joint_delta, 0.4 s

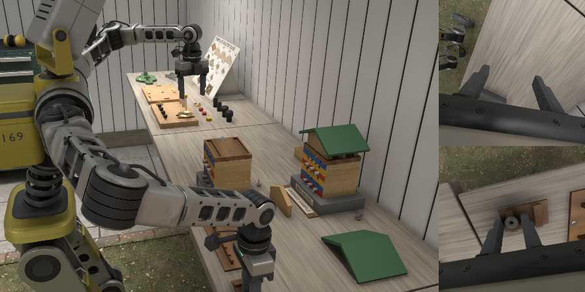R joints 97 80 -119 97 -91 68 19, 380 -455 22, 0 0 -100, 4 100 0, 30. L joints 116 54 -108 91 -75 93 -41, 470 305 231, 0 0 -100, 97 25 0, 74. Torso joints 437. Base. Camera 85 -1072 666, 31 86 -41, 94 -33 1

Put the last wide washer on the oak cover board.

R510498500509499510511488 L501500500499501501499500 B500500500
